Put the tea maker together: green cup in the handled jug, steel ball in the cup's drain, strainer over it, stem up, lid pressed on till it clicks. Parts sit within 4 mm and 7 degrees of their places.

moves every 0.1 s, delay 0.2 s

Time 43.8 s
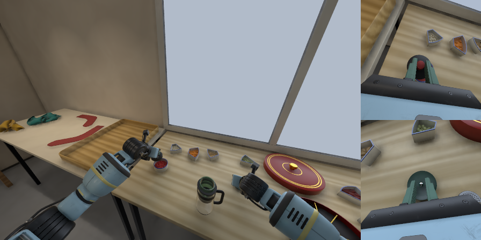C525 R579642355526574563592500462023e603596254 L466618387525569568594500466020e410603289

hold
hold
R500500500500500500477
hold
hold
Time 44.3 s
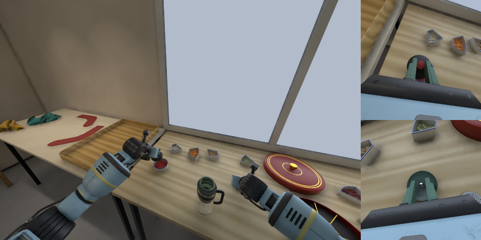C525 R579643355526574563592500462016e602597254 L466618387525569568594500466020e410603289

hold
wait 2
R500487500
R499473499
R495461497498497500500
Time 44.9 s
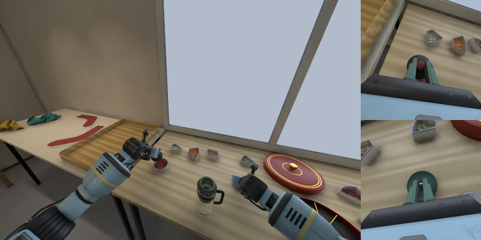C525 R578641354526573563592500462012e603596254 L466618387525569568594500466020e410603289

R488456495495493500500
R481459492492489500500
R476468489490487500500
R474476488490486500500
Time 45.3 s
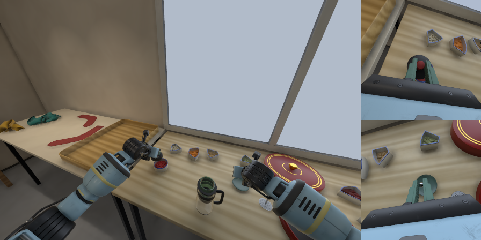C525 R573623352520578560596498471012e606589256 L466618387525569568594500466020e410603289

R473481488490485500500
R474484488490485500500
R474484488490485500500
R474485487490485500500
